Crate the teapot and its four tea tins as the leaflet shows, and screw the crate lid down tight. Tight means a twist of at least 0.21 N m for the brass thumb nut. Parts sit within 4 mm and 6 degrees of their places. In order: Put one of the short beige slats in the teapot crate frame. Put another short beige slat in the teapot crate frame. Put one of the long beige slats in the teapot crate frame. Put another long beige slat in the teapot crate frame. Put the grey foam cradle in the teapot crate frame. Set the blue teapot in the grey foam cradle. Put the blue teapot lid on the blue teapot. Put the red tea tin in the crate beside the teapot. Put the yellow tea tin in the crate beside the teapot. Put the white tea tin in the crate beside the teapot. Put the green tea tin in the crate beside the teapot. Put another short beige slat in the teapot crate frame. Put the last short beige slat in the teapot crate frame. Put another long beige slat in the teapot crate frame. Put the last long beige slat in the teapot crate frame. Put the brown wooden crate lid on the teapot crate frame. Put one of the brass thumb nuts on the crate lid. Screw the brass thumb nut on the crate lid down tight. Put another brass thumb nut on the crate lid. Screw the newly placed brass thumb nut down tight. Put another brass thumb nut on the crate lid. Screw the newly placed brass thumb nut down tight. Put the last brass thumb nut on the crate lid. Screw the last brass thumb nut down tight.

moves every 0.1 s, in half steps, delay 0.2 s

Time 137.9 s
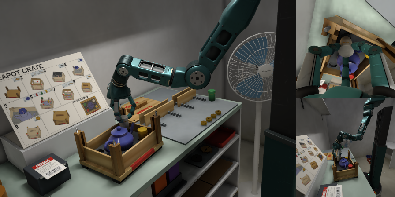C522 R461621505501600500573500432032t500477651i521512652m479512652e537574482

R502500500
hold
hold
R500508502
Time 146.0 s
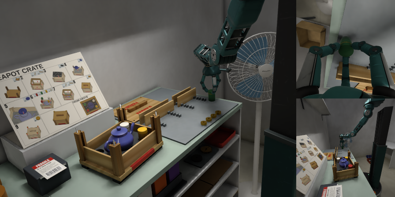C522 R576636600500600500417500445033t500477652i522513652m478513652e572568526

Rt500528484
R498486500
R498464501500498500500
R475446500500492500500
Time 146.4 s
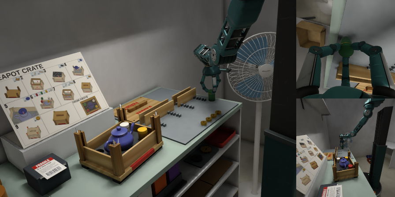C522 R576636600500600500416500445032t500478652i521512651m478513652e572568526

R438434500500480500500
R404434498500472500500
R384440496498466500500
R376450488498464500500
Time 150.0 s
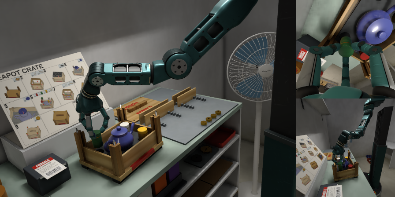C522 R437620473500600499586499448032t500478652i521512651m478513652e518558469

R501498502i466483478
R502500500i466483477
R500504502i466483477
R497514505502500500500i466483478
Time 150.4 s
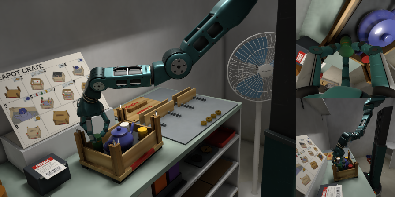C522 R437621474500600499586500448032t500478652i521512651m478513652e518558469

R496518507i466483478
R497514503i466483478
R500506502i466483478
R500504498i466483478
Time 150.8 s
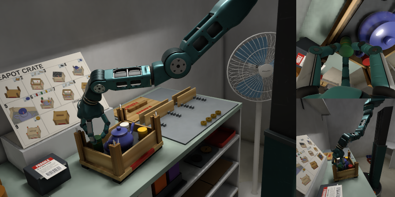C522 R436624474500600500586500448032t500478652i521512651m478513652e517557469

R502502499i466483478
R502502500i466483478
R501508502i466483478
R500518502i466483478
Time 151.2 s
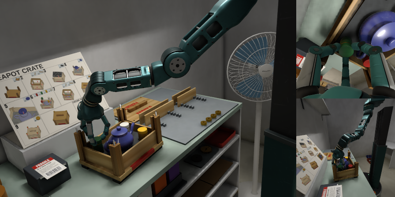C522 R436625474499600500586500448032t500478652i521512651m478513652e517557469

R500520502i466483478
Ri466483478
Ri466483478
Ri466483478
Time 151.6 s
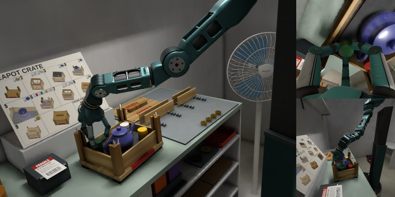C522 R436628474500600500586500448032t500478652i521512651m478513652e516556470

Ri466483478
Ri466483478
R500500502500500498500t500521490i473487485m529484483
Rt500507497i490495496m511494496
Rt500499500i500500501m500500501
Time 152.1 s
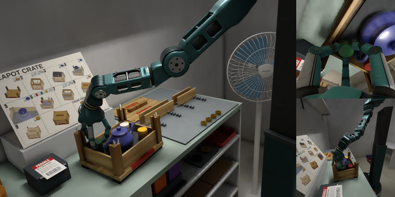C522 R436628474500600500585500448032t500477652i522512651m478513652e516556470

R502500500t500499500i501500500m499500500
Rt500499500i501501500m499501500
Rt500499499i502501499m499501499
Rt500494499i505503499m496502499
Rt500492500i505503500m495503499
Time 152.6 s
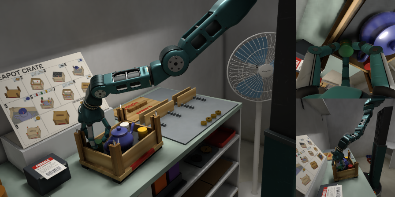C522 R436628475500600500585500448038t500474652i524514652m476514653e516555470

Rt500494501i503502501m497502500
Rt500498501
R500498500
R500488500
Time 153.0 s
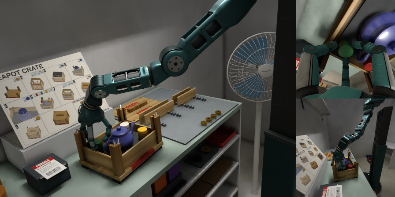C522 R436628475500600500585500448049t500467652i528516652m472516652e516555470

R500478500
R500470500
R500470500
R500482500
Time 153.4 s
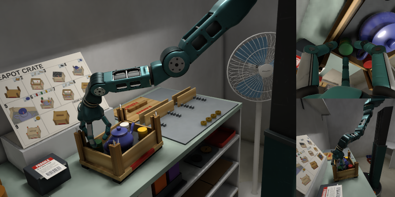C522 R436624475500600500585500448048t500468653i528516652m472516652e517557470

R502494500
hold
R500500500
R500496500t500503500i498499500m502499500
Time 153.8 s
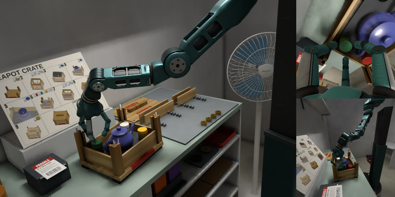C522 R437622475500600500585500448048t500468653i528516652m472516652e517557470

R500472500t500509500i493496500m507496500
R501446506t500511500i490494500m510494500
R502428535500506500500t500504499i495497499m504497499
R506428569500514500500t500513495i483490492m516491493
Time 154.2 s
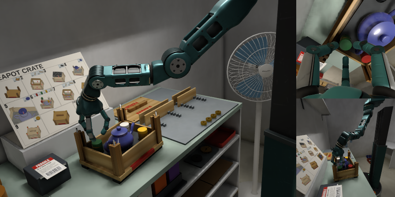C522 R436616475500600500586500448035t500475653i523513653m477513652e517558470

R513446602500522500500t500502500i498499500m503499500
R521470624500524500500t500506498i492495497m508496497
R527484632500526500500t500514494i484491491m516491491
R532486629500526498500t500497501i504502502m497502502
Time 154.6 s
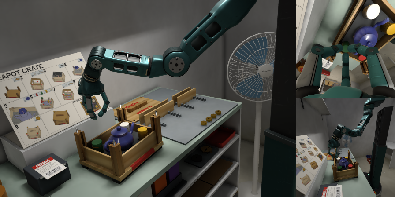C522 R439605494500600500578500437018t500482651i514508650m485509650e518558478

R538488626500526498500t500493504i509505505
R543490623500526500500
R550500620500528500500
R556510620502528500500m498501501
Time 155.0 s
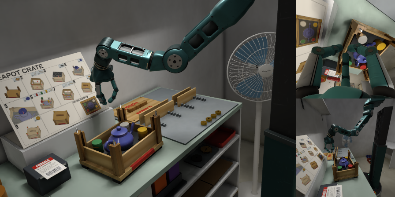C522 R447602521500600499564500423021t500480652i516509652m484509651e521559491

R564520615502526499500
R566524612500526498500
R571524609500526500500
R578526604502526500500
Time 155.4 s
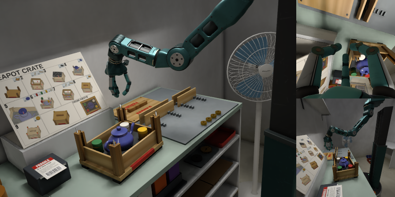C522 R460606545500600499548499412024t500480653i518510652m482510652e526560501

R584526600502526500500
R587526596502528500500
R592526591500528500500
R597526588500526498500
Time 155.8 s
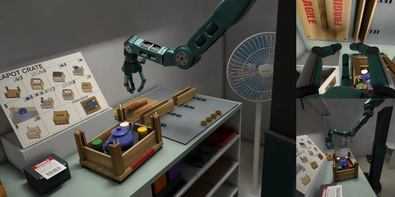C522 R477611567500600500530500405025t500480653i518510652m482510652e534562510

R600526583502526499500
R603526577502526499500
R607526570500528500500
R612524567500528500500
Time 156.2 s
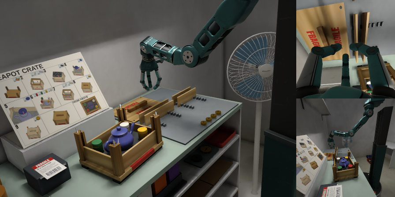C522 R498617584500600500511500401025t500480653i518510652m482510652e543564517

R615524562502526500500
R616526556502526500500
R616526548502528499500
R612526540500526498500
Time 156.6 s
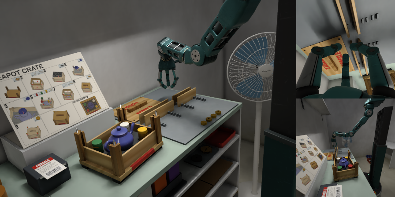C522 R522622598499600500491500400025t500480653i518510652m482510652e553565523

R580530527500518500500
R546532515500510500500
R517522506
hold
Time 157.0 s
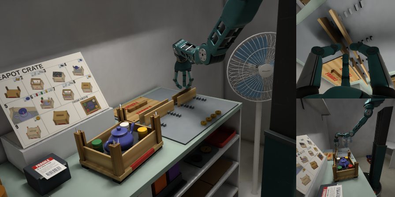C522 R540628604499600500477500403025t500480653i518510652m482510652e560566526

hold
hold
R500518498
R501538496
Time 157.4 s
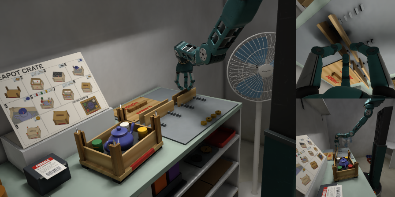C522 R540629604500600500477500403025t500480653i518510652m482510652e561565526

R500544498
R499538498
R499524498
hold
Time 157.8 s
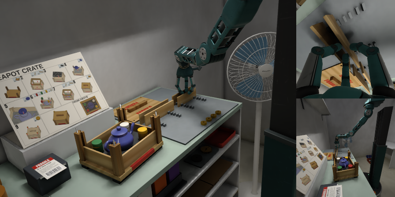C522 R540637604500600500477500403025t500480653i518510652m482510652e560565527

hold
hold
Rt500504500i498499500m502499500
Rt500506500i496497500m504498500
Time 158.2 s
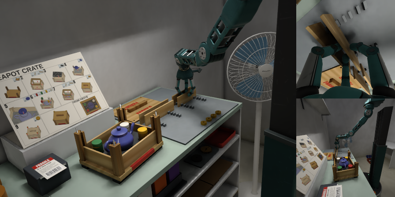C522 R540638603500600500477500403024t500480653i518510653m482510652e560565527

Rt500506500
Ri495497500m504498500
Rt500503498i496498498m503498498
Rt500510495i488493493m512493494
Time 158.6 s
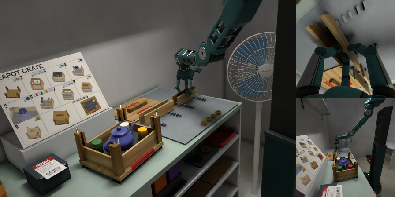C522 R540638603500600500477500403015t500486653i514508653m486508652e560565527

Rt500516492i481489488m518490489
Rt500515492i480489487m517490489
R500496502i479488487m513493492
R500478502t500508496i482490489m509495495
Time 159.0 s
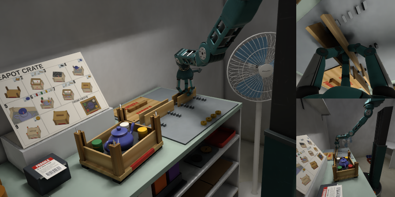C522 R540639603500600500477500403004t500492650i513508652m493504649e560565527

R498454500t500506497i484491490m507497496
R485426494500498500500t500505497i485491491m506498497
R465406490500492498500i487492493m506497496
R433414480500482498500t500504498i488493494m505497497
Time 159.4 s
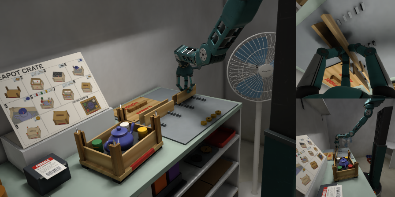C522 R539630603500600500477500403005t500492650i513508652m493504649e560566525

R405434468500474498500i489493494m504498497
R387450457500470498500
R384460451500468498500t500504498m504498498
R386464445500466500500t500503498i489494494
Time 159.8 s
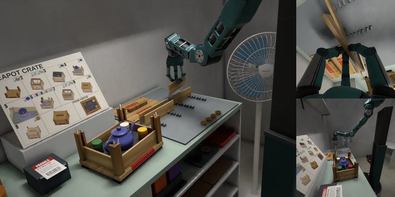C522 R518613596501600502497502400005t500492650i514508652m493504649e553565522

R391466440500468500500
R394466434500468500500
R395466428499468498500
R399464423500468498500t500504498i488493493m505497497
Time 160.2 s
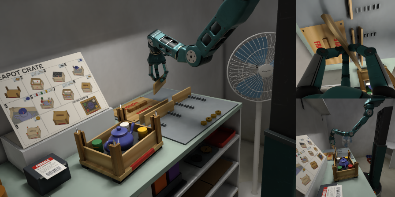C522 R495606583502600503521502402005t500492650i514508652m493504649e543564517

R404466418500468498500
R409466413500468500500
R413464408498468500500
R418464403499468498500t500505497i487492492m506497496
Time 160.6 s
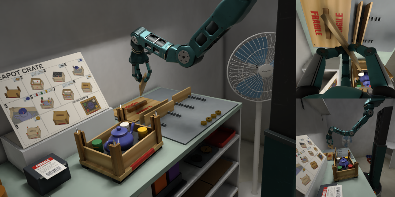C522 R477600568503600504540502408005t500492650i514508652m493504649e533561511

R423466400500468498500
R427474397500468498500
R431484390499468498500t500507496i485491491m508496495
R436494387499468498500t500508496i483490490m509495494
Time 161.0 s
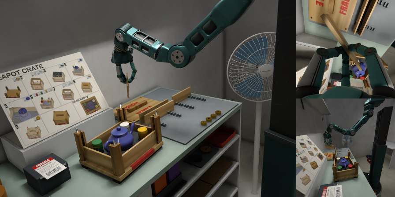C522 R459593544504600505563501422005t500492650i514508652m493504649e525558502

R441498384500468498500i482490490m510494494
R450502380500468498500t500508496
R455502377498466500500
R462502374499468498500t500507496i483490490m509495494
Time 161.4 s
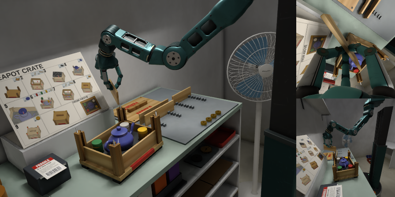C522 R448593522504600506578500437004t500492650i513508652m493504649e519557491

R468500373499468498500t500506497i484491491m508496495
R476500373499468498500i486492492m507496496
R480500372499468498500t500505497m506496496
R487502370499468498500i487492493
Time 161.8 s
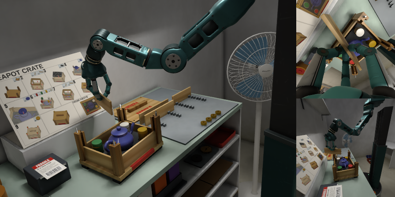C522 R441593495505600506590498457005t500492650i514508652m493504649e516556479

R493502369499468498500t500504498m505497497
R501508373499470498500i487493493
R504514384499472498500
R505530425499482498500
